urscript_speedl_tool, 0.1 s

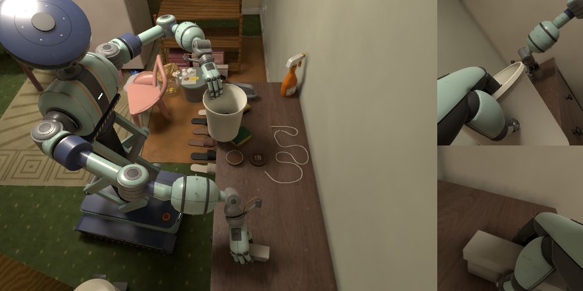R 81 1011 300, 35 93 -9, -17 -3 -98, 29, tips 15 23 125, 21 67 126, 4 67 126, -12 67 122. L -49 833 895, 14 89 -43, -30 45 84, 0, tips 15 -40 123, 21 -57 124, 4 -50 124, -13 -51 121. Camera 1043, -2 80 60, 100 3 0

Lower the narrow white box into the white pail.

speedl(in_tool([0.000, 0.000, 0.000, 0.00, 0.00, 0.00]), a=5) # right
rq_move(217) # right
set_thumb([0.011, 0.063, -0.016]) # right
set_index([0.000, -0.031, -0.007]) # right
set_middle([0.000, -0.010, -0.007]) # right
set_ring([0.009, -0.026, 0.002]) # right
speedl(in_tool([0.000, 0.000, 0.000, 0.00, 0.00, 0.00]), a=5) # left
rq_move(255) # left
set_thumb([0.000, 0.000, 0.000]) # left
set_index([0.000, 0.000, 0.000]) # left
set_middle([0.000, 0.000, 0.000]) # left
set_ring([0.000, 0.000, 0.000]) # left
